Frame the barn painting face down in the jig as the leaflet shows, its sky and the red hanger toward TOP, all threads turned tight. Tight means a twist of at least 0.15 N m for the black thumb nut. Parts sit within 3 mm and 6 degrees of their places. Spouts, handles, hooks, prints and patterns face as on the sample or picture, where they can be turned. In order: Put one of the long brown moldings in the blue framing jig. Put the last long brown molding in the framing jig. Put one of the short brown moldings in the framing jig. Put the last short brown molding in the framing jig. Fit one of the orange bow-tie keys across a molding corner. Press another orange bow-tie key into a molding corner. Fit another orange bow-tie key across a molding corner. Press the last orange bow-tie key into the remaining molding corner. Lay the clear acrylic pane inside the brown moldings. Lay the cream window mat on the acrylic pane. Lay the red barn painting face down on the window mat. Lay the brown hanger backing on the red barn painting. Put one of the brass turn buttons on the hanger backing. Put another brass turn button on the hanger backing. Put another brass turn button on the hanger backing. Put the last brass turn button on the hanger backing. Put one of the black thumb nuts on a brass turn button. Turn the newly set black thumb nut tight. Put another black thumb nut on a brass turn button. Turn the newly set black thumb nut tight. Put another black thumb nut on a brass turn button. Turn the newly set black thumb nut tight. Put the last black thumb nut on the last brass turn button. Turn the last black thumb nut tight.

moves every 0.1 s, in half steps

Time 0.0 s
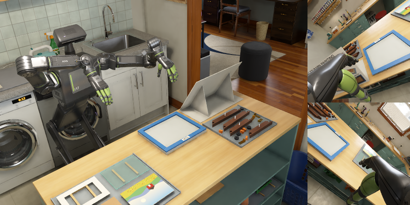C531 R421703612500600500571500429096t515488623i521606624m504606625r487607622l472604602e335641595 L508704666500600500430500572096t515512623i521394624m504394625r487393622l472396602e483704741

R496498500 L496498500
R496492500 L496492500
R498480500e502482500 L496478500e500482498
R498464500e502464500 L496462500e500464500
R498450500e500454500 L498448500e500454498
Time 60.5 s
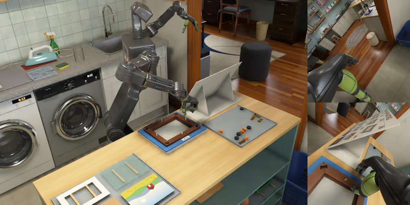C531 R539740625497600502579501562039t515520624i524574626m507573625r490540566l479539560e456658598 L566684832500600500403500476096t515512623i521394624m504394625r487393622l472396602e489685849

Rt500481501i496521501m498478479
Rt500473499i494526499m499473461
Rt500476497i494522496m501482457
Ri495511497m501493473
hold
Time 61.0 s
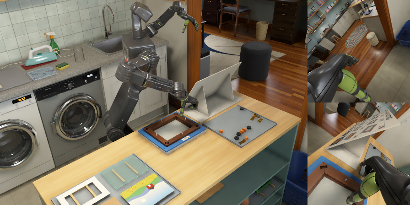C531 R539740625497600502579501562070t515489623i516604624m506543576r490540566l479539560e456658598 L566684832500600500403500476096t515512623i521394624m504394625r487393622l472396602e489685849

Rm500500497
hold
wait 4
R520494491500498498500t500510502i500495502
R541490479500492498500t500517502i500488502
R569486466500486498500t500516501
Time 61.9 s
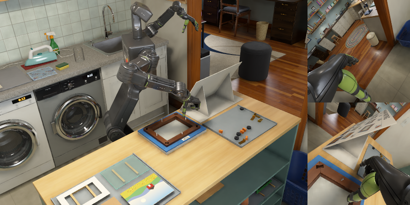C531 R543739623498600502577501564059t515497625i515599626m506543575r490540566l479539560e459660596 L566684833500600500403500476096t515512623i521394624m504394625r487393622l472396602e489685849

R589486456498482498500t500511500i500489500
R601490449498480498500t500510499i500491499
R603496447498480498500t500513500i500491500
R603502447498480498500t500513500i500489500
R599512449498480498500t500511500i500488500
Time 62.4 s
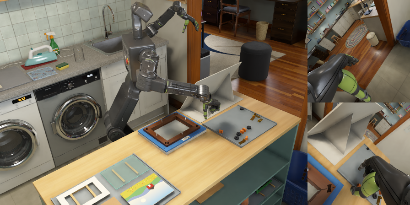C531 R569737610499600501564500576031t515517625i515582626m506543575r490540566l479539560e485670590 L566684832500600500403500476096t515512623i521394624m504394625r487393622l472396602e489685849

R583534458498484498500t500509500i500489500
R559556468498488498500t500508500i500487500
R530558481t500502500i500493500
R506546492498498498500t500504499i500493499m500500499l500500499
R496524498t500503500i500496500m500500499l501500500
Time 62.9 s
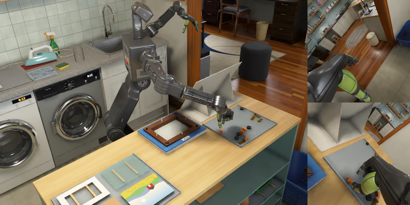C531 R584750603500600500557500582014t515526624i515567626m506543574r490540566l479539559e504675592 L567684832500600500403500476096t515512623i521394624m504394625r487393622l472396602e489685849

Rt500503500m500501500
Rt500499500i500498500m500500501
Rt501508498i501491497m500500499r500500499l500500499
Rt500502500i500499500m500500501r500500501l499500500
Rm500500501
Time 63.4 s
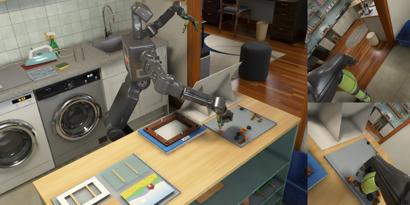C531 R583751603500600500557500582005t516532623i516559624m506543574r490540565l479539559e504676592 L566684832500600500403500476096t515512623i521394624m504394625r487393622l472396602e489685849

Ri499504501m500500501l500500501
R496496502
hold
hold
hold
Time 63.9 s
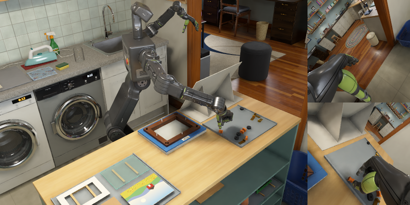C531 R583751603500600500557500582007t515531624i515563625m506544575r490540567l479539560e504675592 L566684832500600500403500476096t515512623i521394624m504394625r487393622l472396602e489685849

R496514502t500503499i500498499m500500499r500500499
R494532502t500509498i501492498m500500498r500501498l500500498
R494538502t500503499i500498499m500500499r500500499l500500499
R496528502t501507498i501494498m500500498r500500498l500500498
R496516502t501511497i502490497m500500497r500500497l501500497
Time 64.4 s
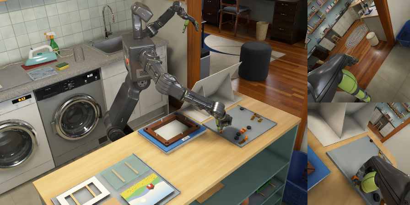C531 R583759603500600500557500582000t516538622i516557623m506544573r490540564l479539558e506676592 L567684832500600500403500476096t515512623i521394624m504394625r487393622l472396602e489685849

Rt501512496i502489496m500500497
Rt501509497i501492497m500500497r500500497l501501497
Rt501507498i501493498m500500497r500500497
Rt501505499i501495499m500500497l500500498
Rt501505498m500500497r499500497l500500498
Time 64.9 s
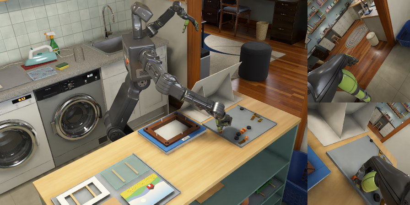C531 R583759603500600500557500582000t516538623i517556624m506544568r491540560l479540554e506676592 L566684832500600500403500476096t515512623i521394624m504394625r487393622l472396602e489685849

R498496500t501508498i501493498m500500497l500500498
R498478500m500500497r500501498l500501498
R496454500
R492424500t500503499i500497499m500501498r500501499l500501499
R482404496502498498500t500504499i500496499r499501499l500501499
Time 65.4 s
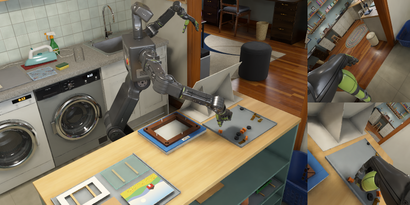C531 R582747603500600500556500583000t516542622i517553623m506545564r490541557l478541552e502675592 L567684832500600500403500476096t515512623i521394624m504394625r487393622l472396602e489685849

R454418485504492494500t499498502i499502502m500499510r500499509l500498508
R454458485504492494500r500499509
Rt500500501i500499501
R498498502t500503501i500497501
Ri501496500
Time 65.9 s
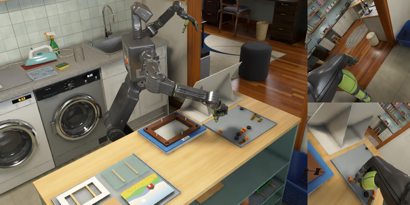C531 R576739601504600502553497585000t515541625i516554626m506543574r490540566l478539560e494672590 L566684832500600500403500476096t515512623i521394624m504394625r487393622l472396602e489685849

Rt500503499i501496499
Rt501510497i502490497m500500498r500500498l501501498
Rt501508497i501492497m500500497
R514494502500506500500t500505498i500495498r500500498l501500498
R540490505500514500500t500498499i499501499m500500501r500500501l500499500
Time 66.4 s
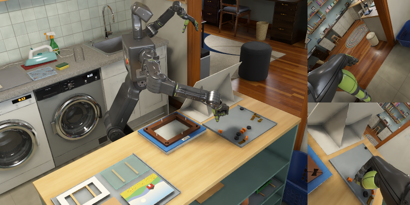C531 R578739601503600502556497583000t515542624i516553626m506543571r490540564l479539558e494672590 L566684832500600500403500476096t515512623i521394624m504394625r487393622l472396602e489685849

R572488508498524502500t500492500i499507500m500500503l500500502
R598486509498534502500t500491500i499508500r500500502l500500502
R616490511498540502500t500494500i499506500
R620500511498542502500
R608522509498538502500
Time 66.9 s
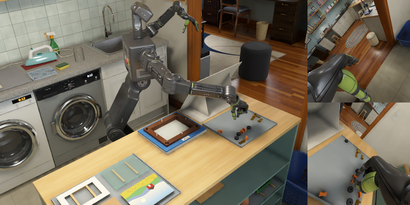C531 R607738603501600501579499561003t515534624i516560625m506543574r490540566l479539559e513677595 L567684832500600500403500476096t515512623i521394624m504394625r487393622l472396602e489685849

R588544508498532500500
R554556505498520500500
R520552501
R500534500
hold
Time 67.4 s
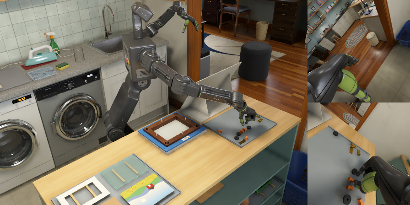C531 R617750604500600500586500551003t515534624i516560625m506543574r490540566l479539560e525683601 L567684832500600500403500476096t515512623i521394624m504394625r487393622l472396602e489685849

hold
hold
R500512502
R502526502500498500500
R502528502500496500500
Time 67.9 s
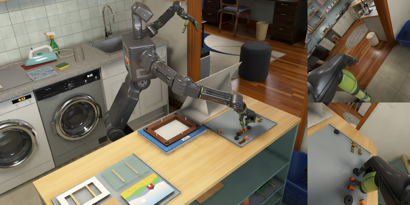C531 R617754604500600500586500552003t515534624i516560625m506543574r490540566l479539560e527684601 L566684832500600500403500476096t515512623i521394624m504394625r487393622l472396602e489685849

R500518502
R498514502
R496510500
R496510500
R498510502
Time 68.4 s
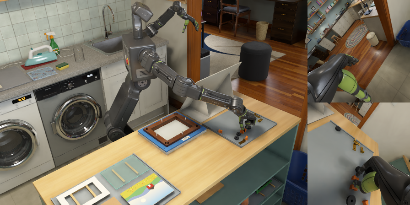C531 R617758604500600500585500552003t515534624i516560625m506543574r490540566l479539560e528686603 L566684832500600500403500476096t515512623i521394624m504394625r487393622l472396602e489685849

R498506502
R498500502
hold
hold
Rt500504500i500496500
hold
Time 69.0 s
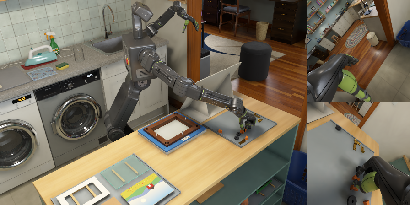C531 R617759604500600500585500552001t515535624i516558625m506543574r490540566l479539560e528687603 L566684832500600500403500476096t515512623i521394624m504394625r487393622l472396602e489685849

Rt500504500i501496500
Rt500502500i500497500
Rt501503499i501496499m500500499r500500499
Rt501508497i501492497m500500497r500500497l500500498
R498484502i502491497l501500497
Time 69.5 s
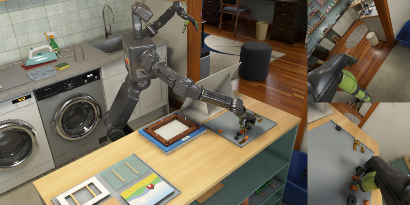C531 R617759604500600500585500552000t515537624i516556625m507543573r490540564l479539558e528687603 L566684832500600500403500476096t515512623i521394624m504394625r487393622l472396602e489685849

R498460502t501509497i502491497m500500497r500500497e494478494
R492430502500502500500m500500497r500500497l501501497
R484402500500504502500i501491497m500500497r500500497
R458404505502510506500t501510497m500500497r500500497l500500498
R420430508502522514500i501490496m500500497r500500497l500500498
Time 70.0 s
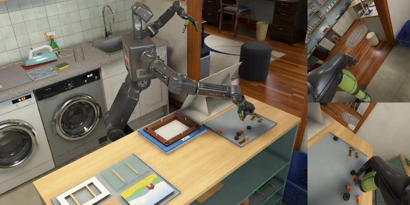C531 R611739605497600500588502547000t515538624i516556625m507544568r490540560l479540554e521679598 L567684832500600500403500476096t515512623i521394624m504394625r487393622l472396602e489685849

R390462511503530520500t501512497i502488496m500500497l500500498
R378480511505534522500t501512496i502488495m500500497r500501498l500501498
R376490513507534522500m500500497
R378496513507534522500m500501498r499501498l500501499
R378502511509534522500e406480492
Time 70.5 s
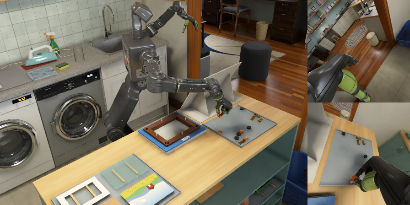C531 R579736608479598508596519519000t515538624i517556625m507544564r490541557l479541552e494672590 L566684832500600500403500476096t515512623i521394624m504394625r487393622l472396602e489685849

R376508511511534522500e404482499
R380520511511534520500m500501499r500502499l500501499
R390536509510530518500
R418546506508522514500
R456546503506512508500
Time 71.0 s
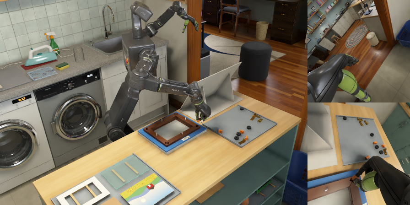C531 R553743610470593522595532497000t515538624i517556625m507545563r490543556l478542551e473667592 L566684832500600500403500476096t515512623i521394624m504394625r487393622l472396602e489684849

R484536500
R498518500
hold
hold
hold
R498498500498504496500
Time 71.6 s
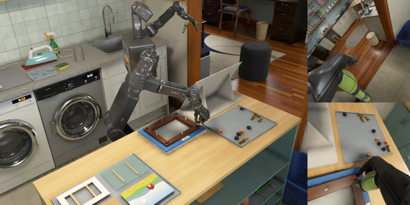C531 R551748610469592524594533496000t515538624i517556625m507545563r490543556l478542551e473667592 L566684832500600500403500476096t515512623i521394624m504394625r487393622l472396602e489684849

R502502498494508492500
R502506498494508490500
R500506500496504494500
R498504500
R498502500t503511496
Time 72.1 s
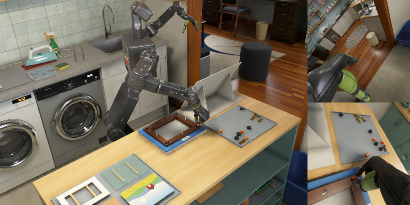C531 R552749610475594522595528490000t515538624i517556625m507545563r490543556l478542551e472666592 L566684832500600500403500476096t515512623i521394624m504394625r487393622l472396602e489684849

R498502500
hold
R498500502
R498502502
hold
